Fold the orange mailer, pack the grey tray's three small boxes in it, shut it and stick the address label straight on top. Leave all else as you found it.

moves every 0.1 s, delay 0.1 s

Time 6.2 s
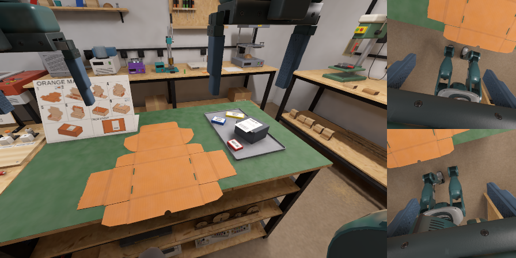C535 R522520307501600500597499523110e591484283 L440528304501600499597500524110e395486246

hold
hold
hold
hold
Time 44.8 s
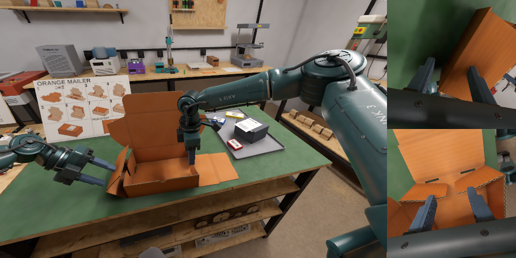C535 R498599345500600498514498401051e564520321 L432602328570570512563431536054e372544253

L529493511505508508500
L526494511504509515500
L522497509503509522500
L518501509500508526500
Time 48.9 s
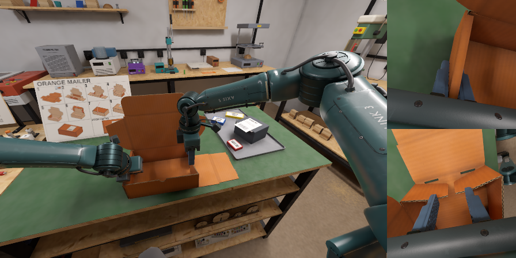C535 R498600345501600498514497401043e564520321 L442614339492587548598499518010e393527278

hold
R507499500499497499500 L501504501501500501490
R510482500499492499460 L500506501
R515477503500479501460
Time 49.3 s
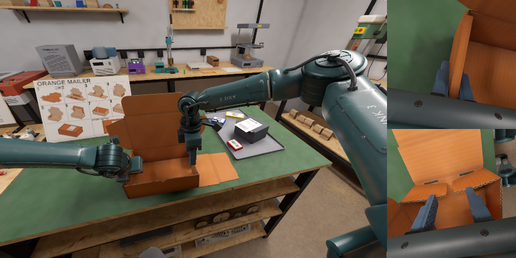C535 R500597344502600497520497402045e566519319 L442614338491587548598500518009e393527277

R520481504500467501460
R525492505500462501464e522500495 L500507501501500500500
R525498505501462501500e523501494
R525501505501461501500e523504494
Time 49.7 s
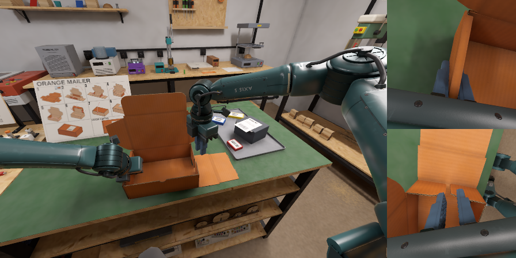C535 R510592345501600498566498425009e576518317 L442614338491587548598500518009e393527278

R524501505501461501500
R525501505500461500500
R526502505501461500500
R529506506501462500500
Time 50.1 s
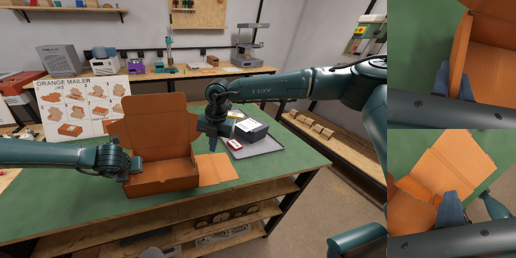C535 R519592347501600499594499467000e583521315 L442614338491587548598500518009e393527277

R533511507501464500500e524508490
R539525508500473498500
R543536508500483498500
R540539507500492498500
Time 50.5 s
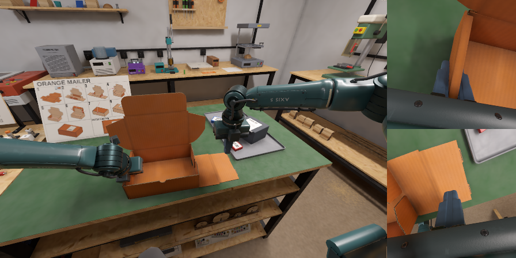C535 R537602350503600500599497515000e596528309 L442614338491587548598500518009e393527278

R530532506500498498500
R516519504
hold
R501501501
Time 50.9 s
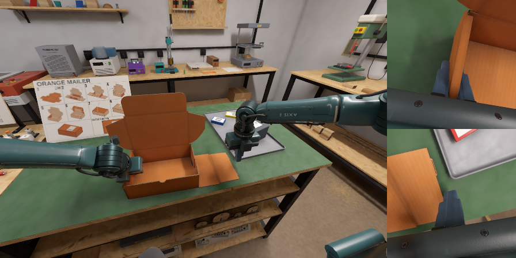C535 R546610351504600500598496517000e600532308 L442614338491587548598500518009e393527278

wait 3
R499500500
R499499500
hold
hold
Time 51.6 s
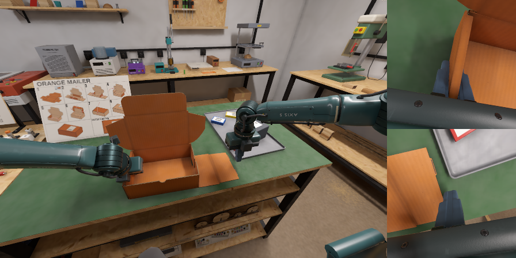C535 R546610351504600501598496517000e600531308 L442614338491587548598500518009e393527278

hold
R500512501
R499522501500499500500
R497522501
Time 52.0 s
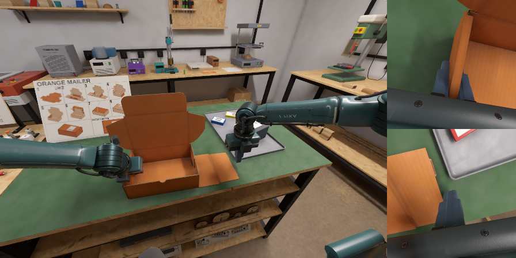C535 R546614351504600501598496517000e599533308 L442614338491587548598500518009e393527278

R495516501
R495509500e494499504
R495504500e495497503
R493503499500500500500
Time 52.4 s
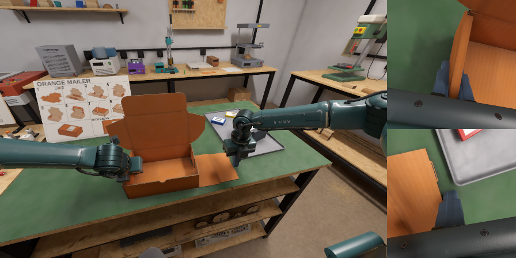C535 R544618351505600501598495517000e598534310 L442614339491587548598500518009e393527278

R492503499
R494500499499500504500
R496496500498500509500
R497491500498501513500
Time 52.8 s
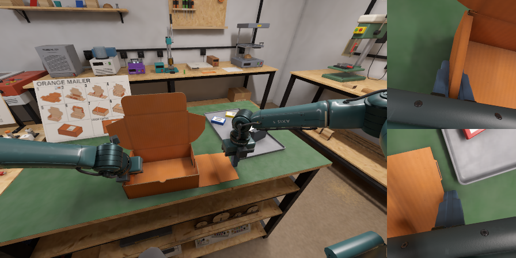C535 R543617351500600500598500517000e599534309 L442614338491587548598500518009e393527277

R497489500497503516500
R495488500496504518500
R494487499495505520500
R492487499494505521500
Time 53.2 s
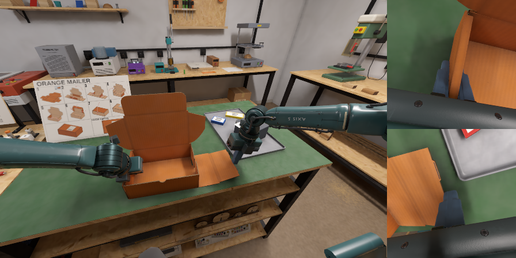C535 R542613350478598496597522512000e605536304 L442614338491587548598500518009e393527277

R489487498494505522500
R482487497494504522500
R475488495494503522500
R469490494495502521500
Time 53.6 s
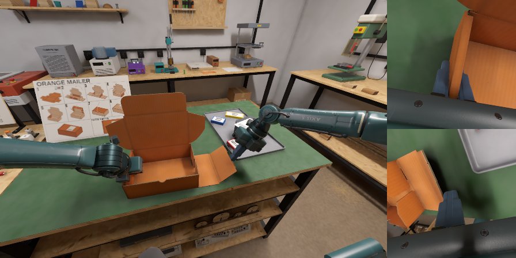C535 R537607349449585490586552503000e611540299 L442614339491587548598500518009e393527278

R469496495496501517500e497509503
R477515497498500510500e493510507
R483531497499500504512e491512509
R487519497e492506508
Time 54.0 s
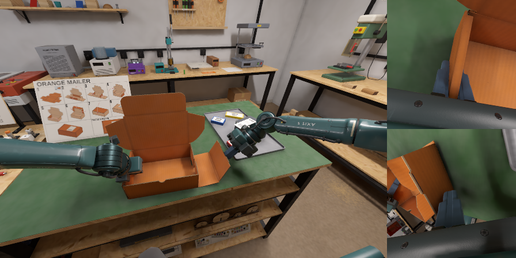C535 R526611347433573488574568499000e609545300 L442614339491587548598500518009e393527277

R489495497500500500540
R492487497500500500540
R495491497500500500537
R498496498
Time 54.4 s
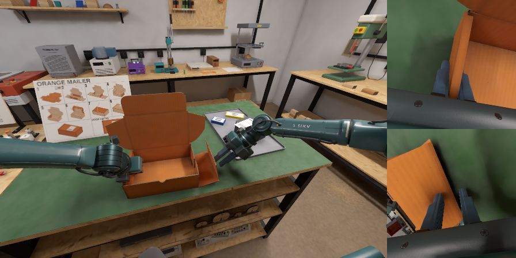C535 R523609346432573488573568499035e609544301 L442614339491587548598500518009e393527277

hold
hold
hold
R488495499500500501500
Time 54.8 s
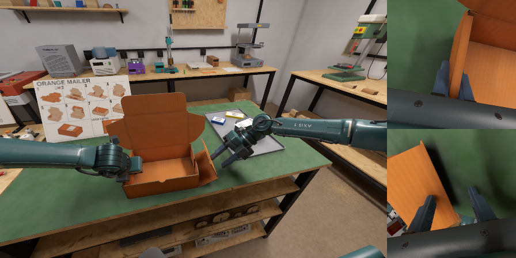C535 R523608345432573488573568499054e609544301 L442614339491587548598500518009e393527277

R476490497
R470488497500498501500
R470489497502497500500
R470491497504497497500
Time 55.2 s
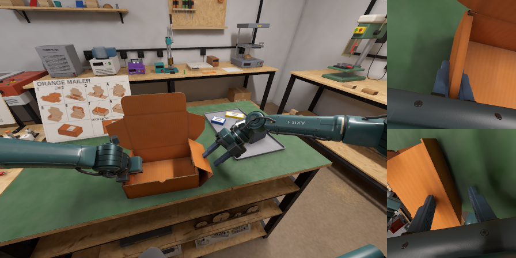C535 R512603344431571487572570501054e605543305 L442614339491587548598500518009e393527278

R469492497505496494500e478484517
R472494498505496487500e471475520
R477496499506496480500e464470521
R481500499507496475500
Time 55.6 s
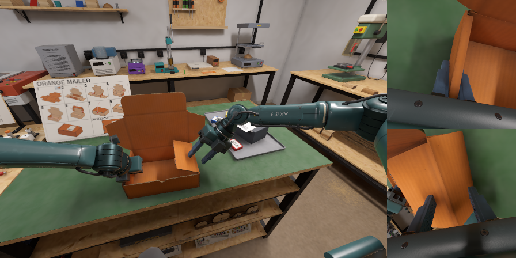C535 R501600343446583490583555511054e593534313 L442614339491587548598500518009e393527277

R484506499507497474503
R490516500
R496522501501499497496
R503521502501500495500
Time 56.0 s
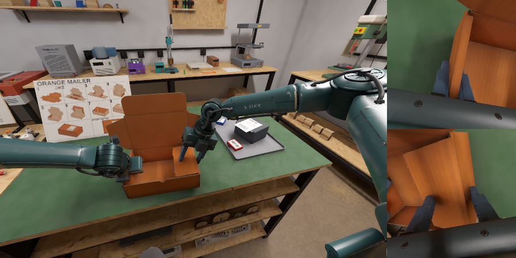C535 R496604343466594494592535517057e580528318 L442614339491587548598500518009e393527278

R505516504503500487489
R502514507507501486500
R501519509511502488485
R502522510513502488500e470489504
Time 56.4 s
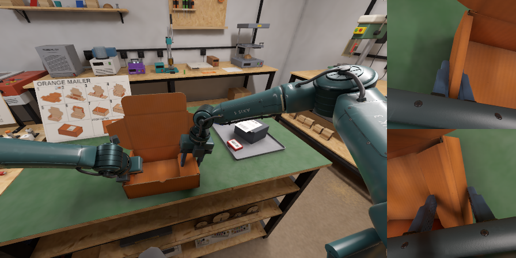C535 R497611345483598504597516518043e571525320 L442614339491587548598500518009e393527278

R501520509513501486494e469494504
R503513508512501489500e480500503
R505507508510501495490e496502501
R508501508508500499487e506503500
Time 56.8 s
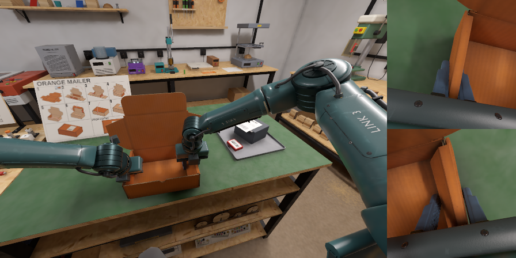C535 R498616348497598521598500518032e563524321 L442614339491587548598500518009e393527278

R508499508507500500490e510502499
R506498507506501500490
R505497506504501499490
R503497504502501499490
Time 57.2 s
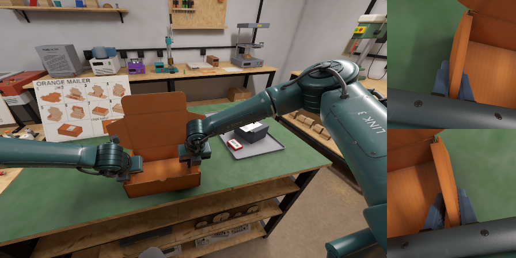C535 R500615349495596528598500518018e566524321 L442614339491587548598499519009e393527278

R502498503502501499491
R501499502501501499493
R499499502500501499495
R499499502500501500495
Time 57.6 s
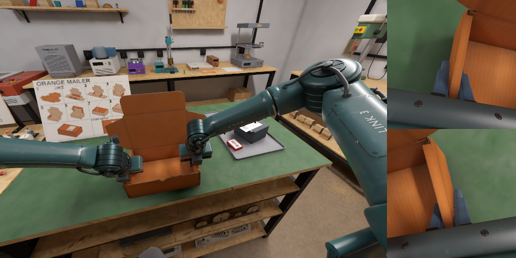C535 R501614350496595530598499518009e566524321 L442614339491587548598499519009e393527278

R499500501500501500495
R499500501500501500495
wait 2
R499500502507501502507e505504500
R498501502513501503500e508510501
R498504502517501504500 L499507499
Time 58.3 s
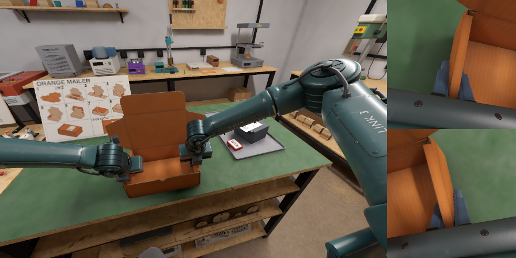C535 R501614350495594535598498518010e568526321 L442614339491587548598499519009e393527278

R498508501514500503500
R498512499509500501500
R499516497
hold
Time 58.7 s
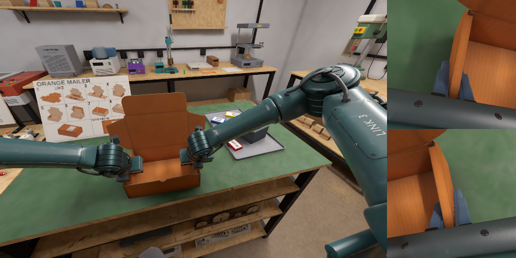C535 R500614352492588548598499517010e568527321 L442614339492587548598500518009e393527278

R499515496
R499509496
R499502496
R498501497
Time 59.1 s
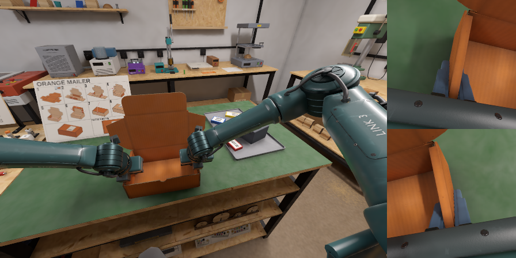C535 R501614351493588548599499517010e568526321 L442614339492587548598500518009e393527277

R498501498503499501500
hold
hold
hold
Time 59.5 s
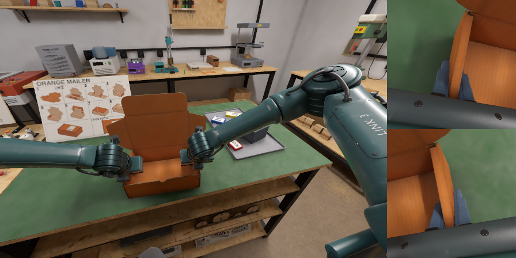C535 R501614351492587549599499517009e568526321 L442614339492587549599500517009e393527277

B500498502
B500494504
B501489507
B501485510
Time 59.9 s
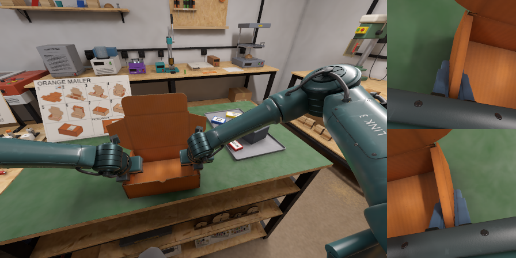C535 R501614350492587549599499516009e568526321 L442614339492587549599500517009e393527277

B501482514
B501478516
B501475518
B502471521
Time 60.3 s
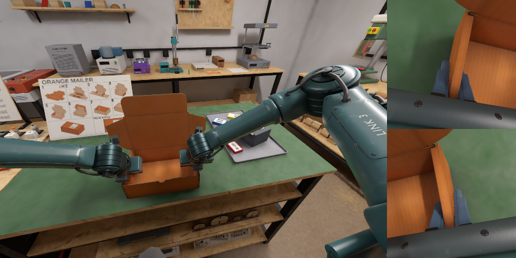C535 R500614350492587549599499517009e569527321 L442614339492587548599500517009e393527277

B502468523
B502467525
B502465526
B503463527
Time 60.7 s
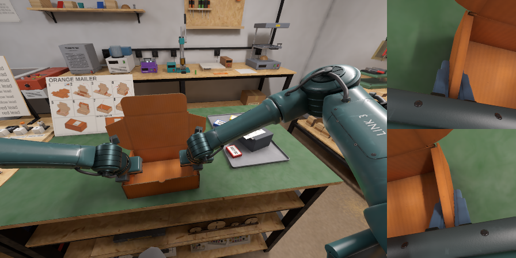C535 R500614350492587549599499517009e568526320 L442614339492587548599500517009e392527278

B503463527
B503462528
B503462528
B503462529
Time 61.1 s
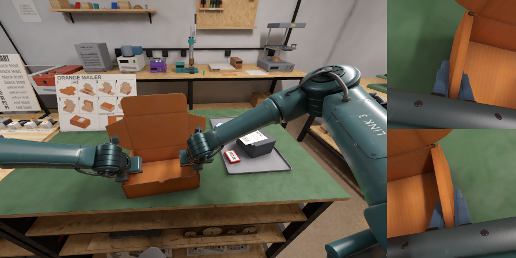C535 R500614350492587549599499517009e568527321 L442614339492587548599500517009e393527277

B502463528
B502464527
B502466524
B502469523
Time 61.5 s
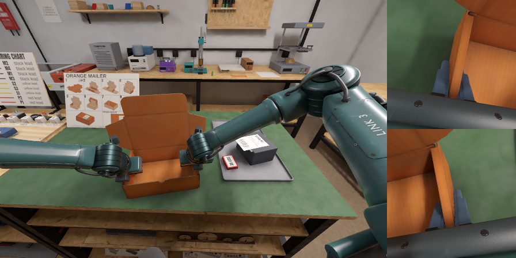C535 R500614350492587549599499517009e567527320 L442614339492587548599500517009e391527278

B502472521
B502474519
B501478516
B501482514
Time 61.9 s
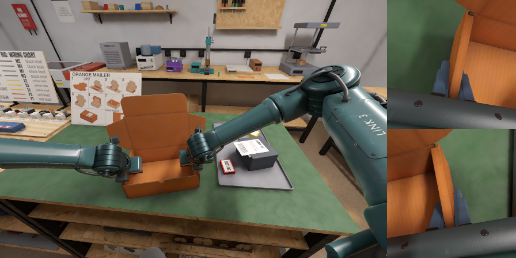C535 R500614350492587549599499517009e568526321 L442614339492587548599500517009e393527277

B501485511
B501489508
B500494505
hold
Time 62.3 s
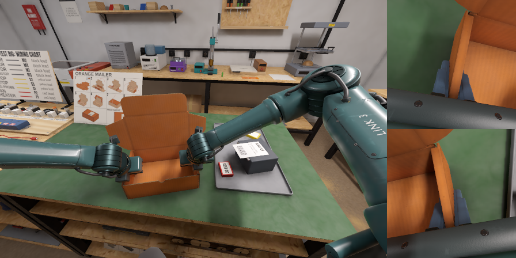C535 R500614350492587549599499517009e568526321 L442614339492587548599500517009e393527277

hold
R500501501500500500490 L500501501500500500500
hold
R499500500500500500511
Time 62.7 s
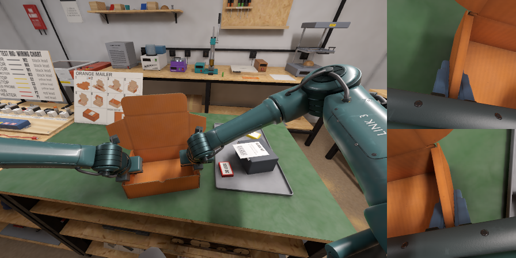C535 R501614350492587549599499516009e569526321 L442614339492587548599500517009e393527277

hold
R500501500
hold
R501500499
